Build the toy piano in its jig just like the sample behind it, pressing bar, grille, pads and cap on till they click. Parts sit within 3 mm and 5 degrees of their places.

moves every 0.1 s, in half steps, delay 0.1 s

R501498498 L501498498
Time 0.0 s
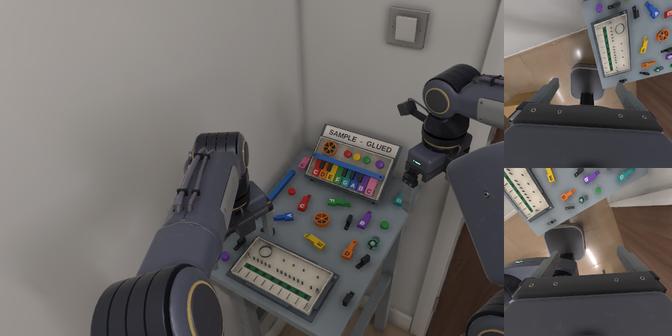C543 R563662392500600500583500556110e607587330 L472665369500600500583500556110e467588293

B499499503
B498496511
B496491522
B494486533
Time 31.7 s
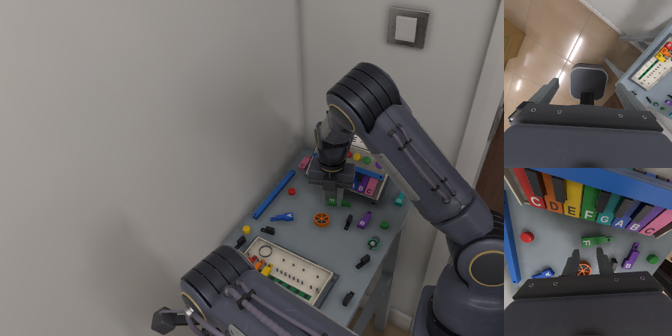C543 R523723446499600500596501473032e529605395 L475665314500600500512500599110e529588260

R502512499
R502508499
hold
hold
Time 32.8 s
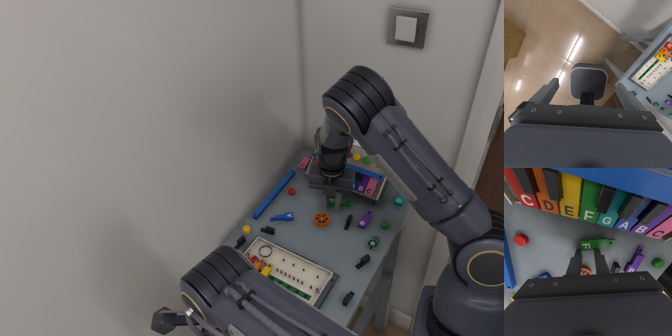C543 R523726446499600500596500472022e528607397 L475665314500600500512500599110e529588260

R502492499
R502482499
R500470496501500497490
R498458492501498497500
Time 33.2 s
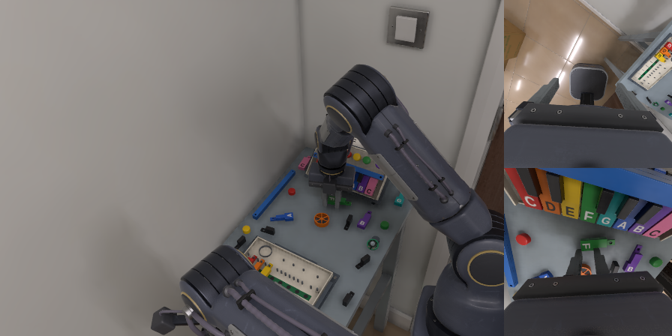C543 R523723446500600500596500473022e528605395 L475665314500600500512500599110e529588260

R488458479500490500500
R475470457500476500500e506476462
R456484430500460500500e499478452
R439492405500444500500e498480445
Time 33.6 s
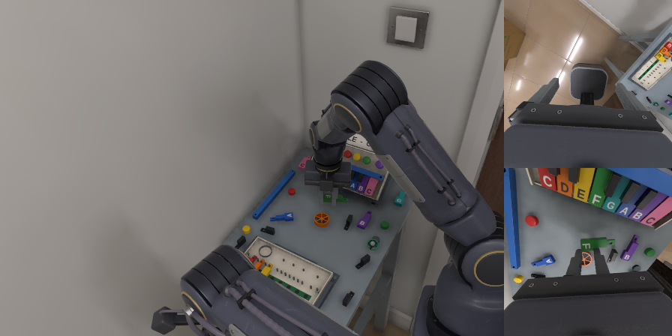C543 R519717440500600500599500484022e530601390 L475664314500600500512500599110e529588260

R429498392500436500500
R426498387500434500500
R429498388500434500500
R428498386498434501500
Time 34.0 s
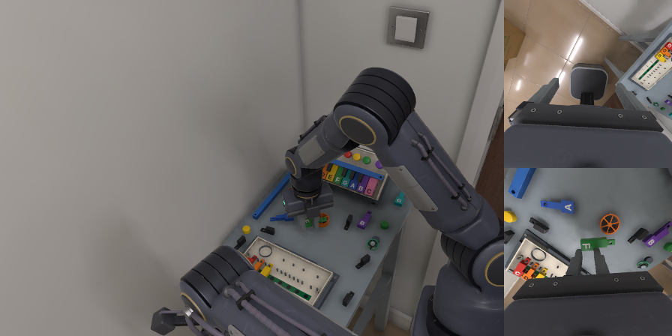C543 R504717418500600500596499529022e530597378 L475665314500600500512500599110e529588260

R426500387498434501500
R427500389498436501500
R435500400500442500500
R448504419500452500500
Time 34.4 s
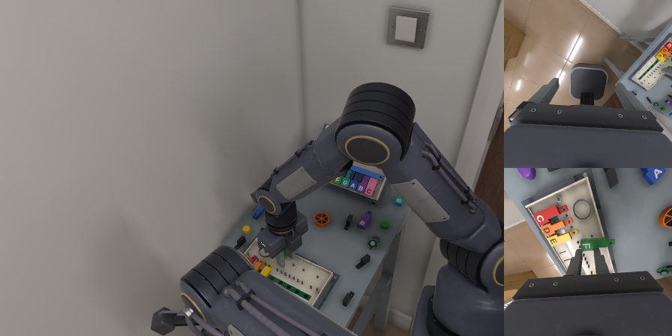C543 R489717395500600500572500569022e528596367 L475665314500600500512500599110e529588260

R464508444498466501500
R483508473498484501500
R495506489
hold
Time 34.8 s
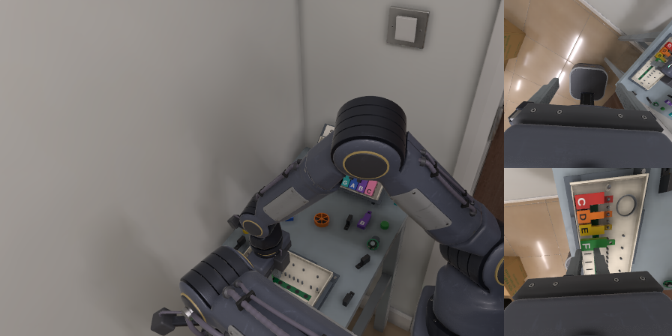C543 R482719385501600500557500583022e525598363 L475665314500600500512500599110e529588260

R502498499501500502500
hold
hold
R503502501
R501506502500498500500
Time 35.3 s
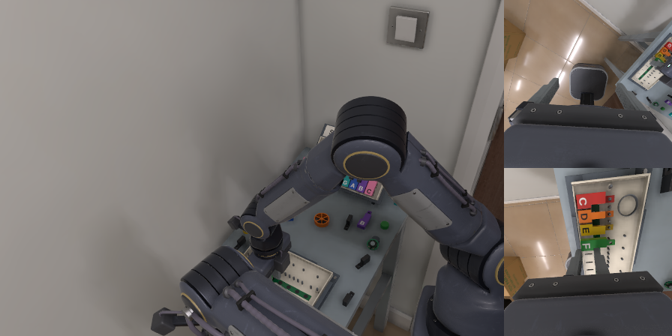C543 R482719385500600500556500583022e525598363 L475665314500600500512500599110e529588260

R501510502e489510496
R501510502
R502510499
R502510499
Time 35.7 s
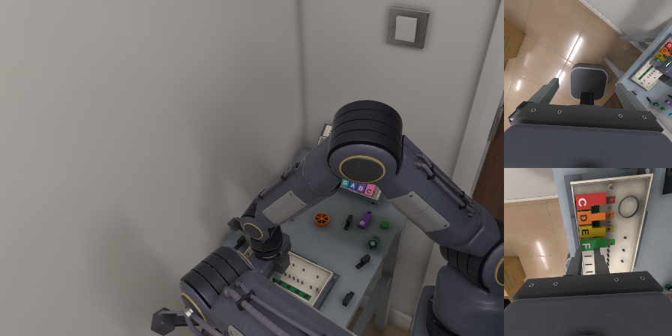C543 R482721385500600500556500583022e524600362 L475665314500600500512500599110e529588260

R502510499
R502510499
R502510499
hold
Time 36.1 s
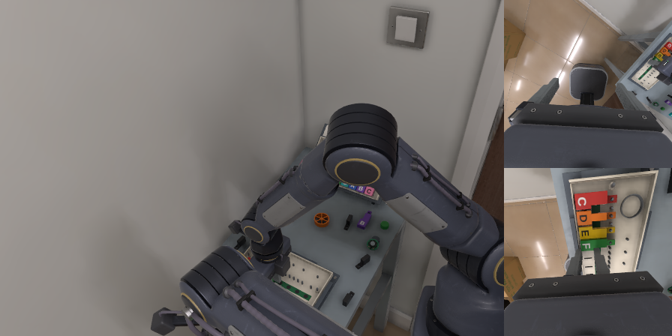C543 R482723385500600500556500583022e522601363 L475665314500600500512500599110e529588260

hold
R502500499500500500510
R502500499500500500503
hold
hold
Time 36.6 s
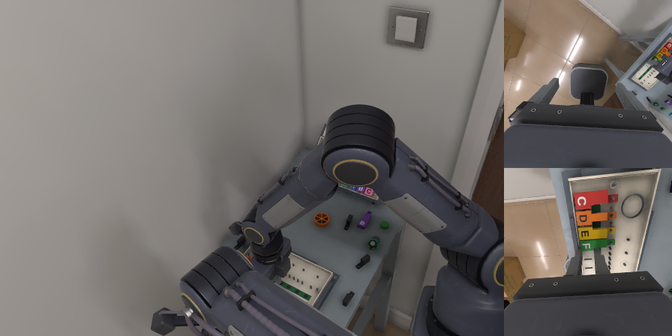C543 R482724385500600500556500583023e522601363 L475665314500600500512500599110e529588260

hold
hold
hold
R502490499
R502480499
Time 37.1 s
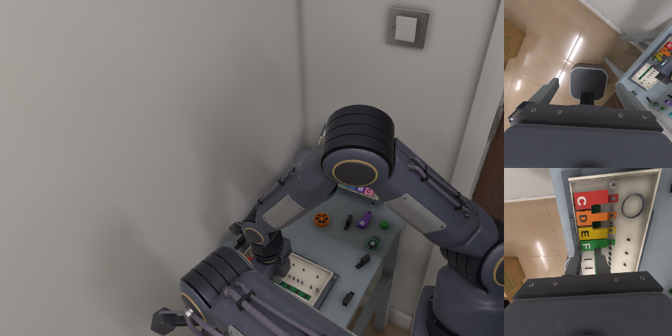C543 R482724385500600500556500583025e522602363 L475665314500600500512500599110e529588260

R503468501
R506460504
R525466515
R547478529
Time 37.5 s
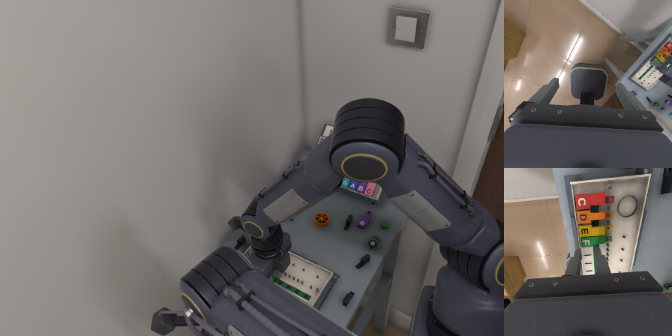C543 R483719386500600500556500583025e526598362 L475665314500600500512500599110e529588260

R573490545500498500500
R589496557
R603498566500498500500
R605498567500498500500
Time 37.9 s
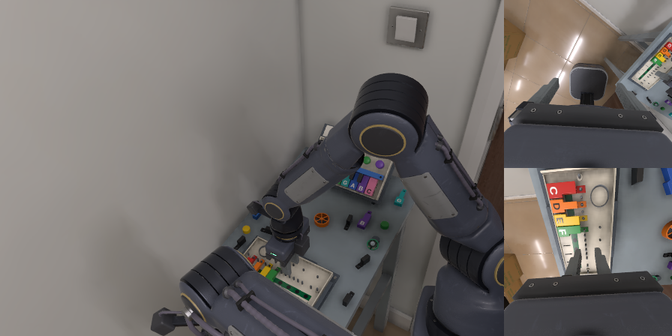C543 R496716394500600500555500584025e534593369 L475665314500600500512500599110e529588260

R605498567
R608500568502498499500
R605500567
R608498568502498499500
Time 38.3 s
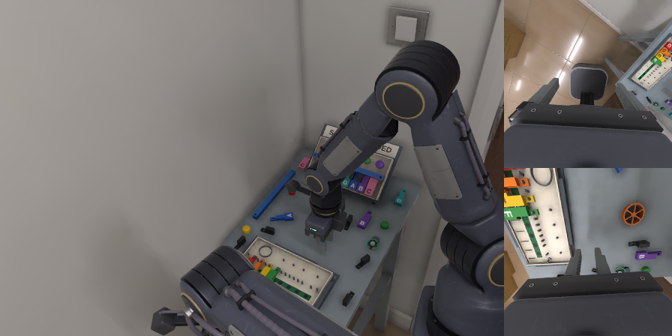C543 R517716409499600500554501584025e546589381 L475665314500600500512500599110e529588260

R608498568499498498500
R607500566499498498500
R605500567502498499500
R605498567502498499500
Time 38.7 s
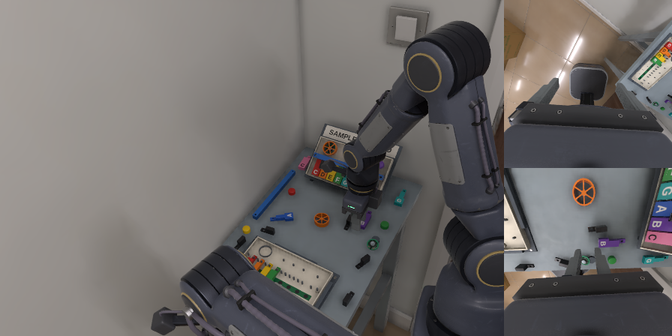C543 R540716423500600499553501585025e558588391 L475665314500600500512500599110e529588260

R605498567502498499500
R605498567
R589502557500498500500
R573506547
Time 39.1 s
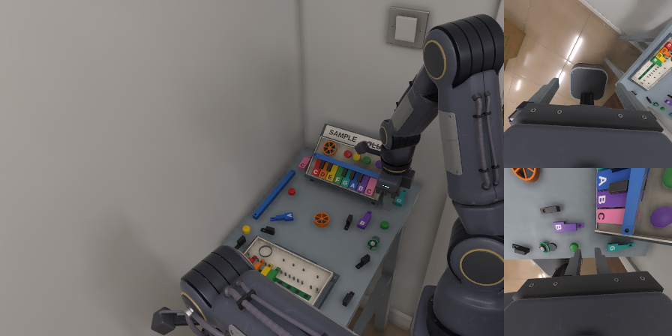C543 R561716437500600500551500586025e566589398 L475665314500600500512500599110e529588260

R547508529502498499500
R524508513
R510506502
hold
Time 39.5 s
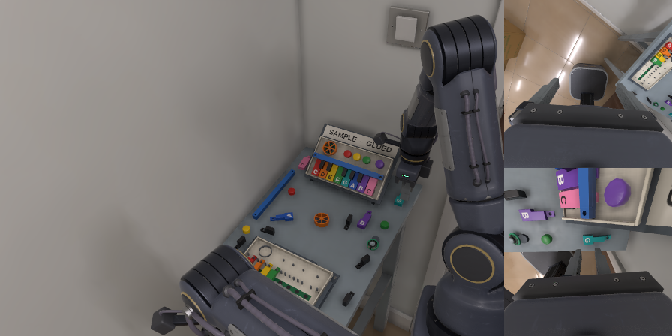C543 R572717444500600500550500586025e566592403 L475665314500600500512500599110e529588260

R502498499
hold
R502498499500500500507
R501502497
R501508497
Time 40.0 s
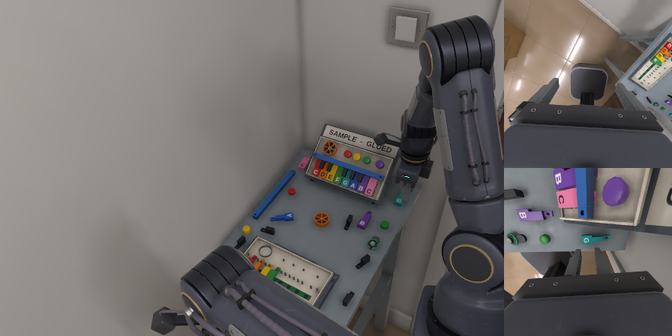C543 R572718444500600500550500586025e566592403 L475665314500600500512500599110e529588260

R502516499
R502522499
R502524499
R501526497e482518522
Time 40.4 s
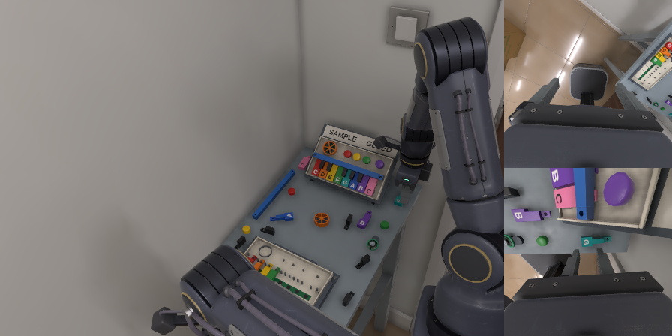C543 R572722444500600500550500586032e564595407 L475665314500600500512500599110e529588260

R501522497
R501516497
R504508498500500500500
hold
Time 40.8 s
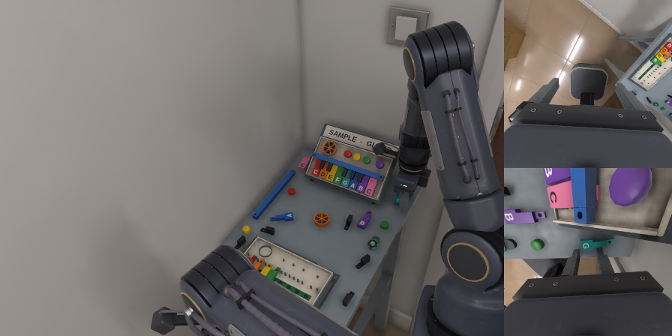C543 R572726444500600500550500586032e561597410 L475665314500600500512500599110e529588260

hold
R501498497500500500482
hold
hold
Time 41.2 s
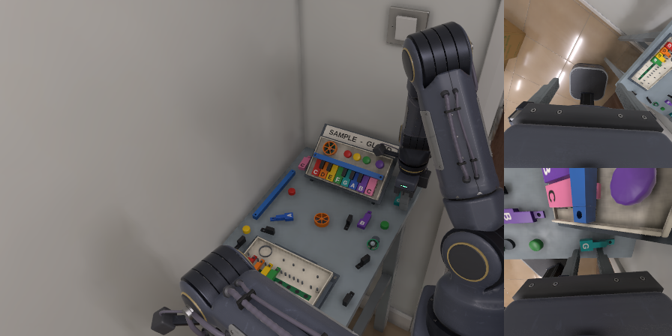C543 R572726444500600500550500586024e561598410 L475665314500600500512500599110e529588260

hold
hold
R502490499500498500500
R500478500500496500500
R499462498
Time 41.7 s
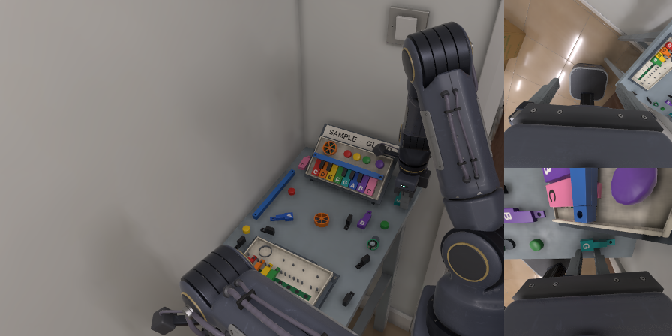C543 R572725444500600500550500587022e562597409 L475665314500600500512500599110e529588260

R495452494500498500500
R478454482
R457464465500500500500
R430480447500502500500
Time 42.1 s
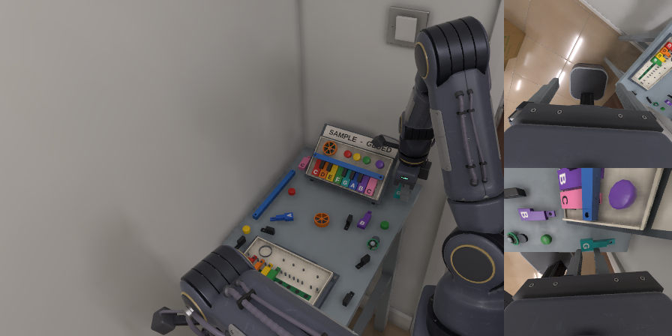C543 R570718443500600500548500587022e564592403 L475665314500600500512500599110e529588260

R409490430500504500500
R399496424
R395498419501504502500
R395498419
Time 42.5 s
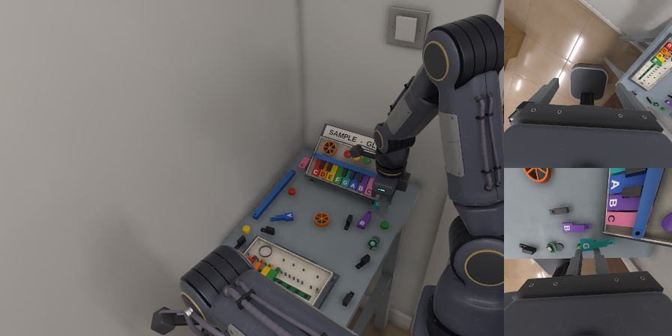C543 R553715430501600500550500587022e564588394 L475665314500600500512500599110e529588260

R394498418498504501500
R395498419498504501500e440502453
R392498419e434504445
R394498418499502503500
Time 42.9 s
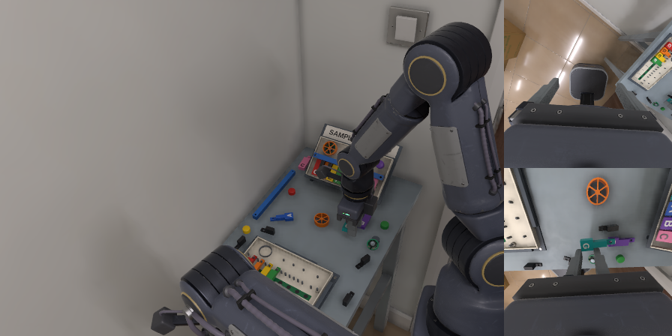C543 R531715414501600500552500585022e554587386 L475665314500600500512500599110e529588260

R398498420499504503500
R393498420
R392498419500504500500
R398500422
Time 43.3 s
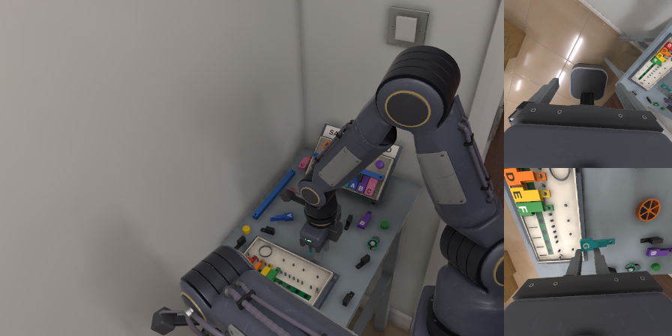C543 R509715398500600500554500584022e542589374 L475665314500600500512500599110e529588260

R409500430498502501500
R434506450
R458514467499502503500
R481518484
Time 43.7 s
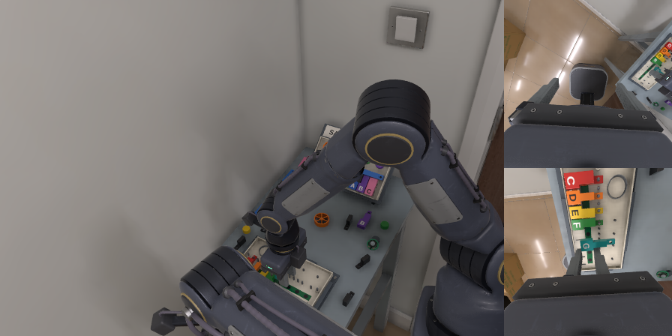C543 R490716383501600500555500583022e532594363 L475665314500600500512500599110e529588260

R494514496
R500508500
hold
hold
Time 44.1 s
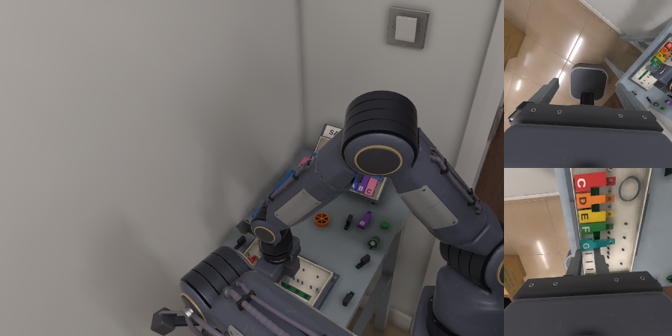C543 R487719382500600500556500583022e528596362 L475665314500600500512500599110e529588260

hold
R503502501
R501508502500502500500
R501510502
R501510502500502500500
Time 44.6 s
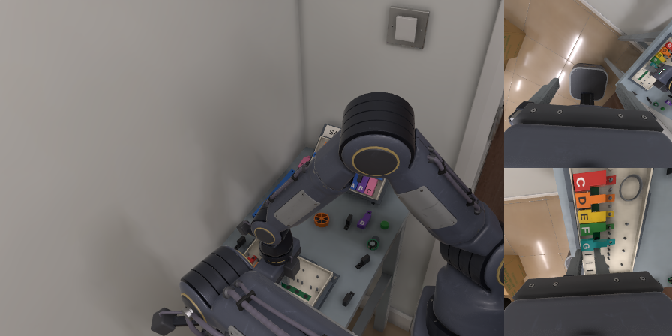C543 R487720382500600500557500582022e528597362 L475665314500600500512500599110e529588260

R503510501
R502512499
R502510499
R502512499
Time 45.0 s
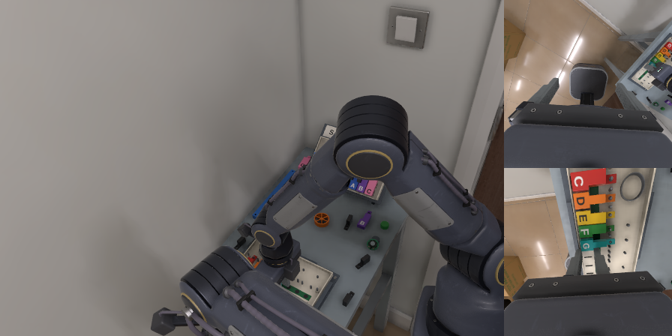C543 R487722382500600500557500582022e526598362 L475665314500600500512500599110e529588260

R502510499
hold
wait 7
R502498499500500500510
R502498499500500500503
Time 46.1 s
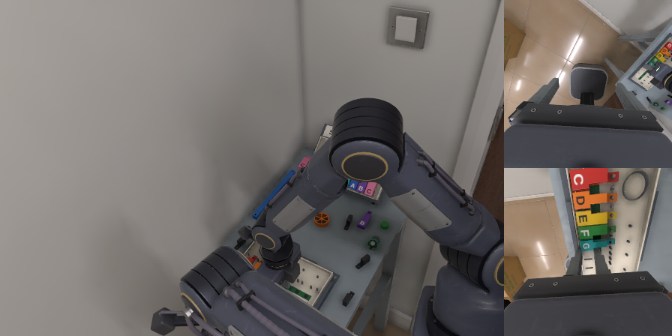C543 R487724382500600500557500582022e525599363 L475665314500600500512500599110e529588260

hold
hold
hold
hold
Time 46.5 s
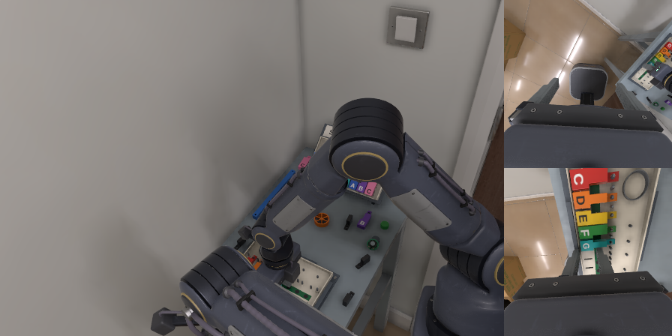C543 R487724382500600500557500582028e525599363 L475665314500600500512500599110e529588260

R502494499
R502484499
R503472501
R503464505
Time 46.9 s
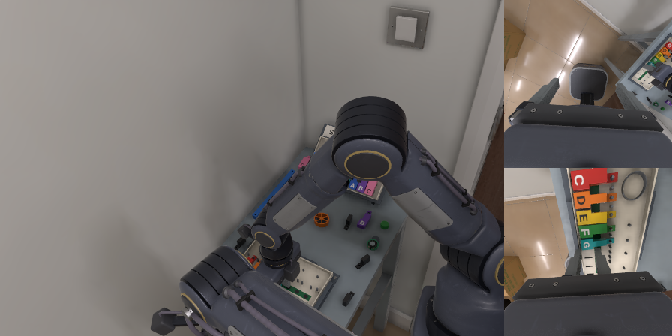C543 R487721382500600500557500582025e527598362 L475665314500600500512500599110e529588260

R502464519500494500500
R500474547500484500500
R502486579500474500500
R504496605500468500500
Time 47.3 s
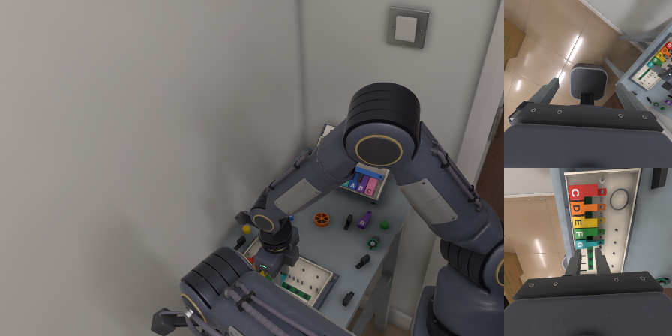C543 R487716389500600500551500586025e530595365 L475665314500600500512500599110e529588260

R505498622500462500500
R505500631500458500500
R504500629500458500500
R504498624500460500500
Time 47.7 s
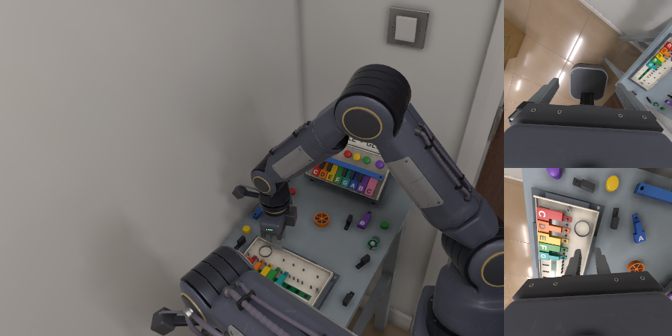C543 R488716414500600499525501597025e530598382 L475665314500600500512500599110e529588260

R504500615501462502500e494532563
R503504594501470502500
R502508568503478501500
R503508534502488499500
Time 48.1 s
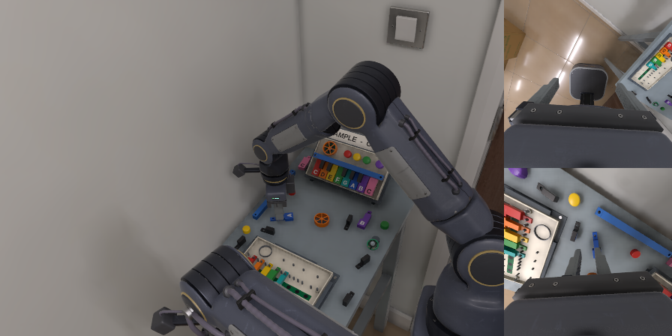C543 R488717436500600499501501600025e530604395 L475665314500600500512500599110e529588260

R503506510
hold
R499498498501500502500
hold
